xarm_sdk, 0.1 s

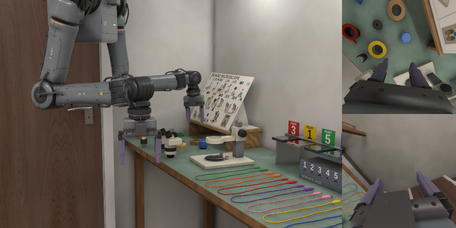R 269 -380 194, 0 0 -100, -96 -27 0, 94. L 380 488 161, 7 4 -100, 99 -14 7, 57. Base. Camera 505 -1591 528, -12 98 -16, 99 12 0
right.set_servo_cartesian([269.4, -379.8, 194.3, 179.9, 0.0, -74.5])
right.set_gripper_position(850)
left.set_servo_cartesian([380.4, 488.0, 160.8, 176.1, -2.8, 81.9])
left.set_gripper_position(512)
base.move(0.0, 0.0, 0.0)

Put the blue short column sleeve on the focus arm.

right.set_servo_cartesian([269.4, -379.6, 194.2, 179.9, 0.0, -74.5])
left.set_servo_cartesian([361.5, 514.7, 153.2, 177.8, -1.2, 90.3])
base.move(0.1, 0.0, 0.0)
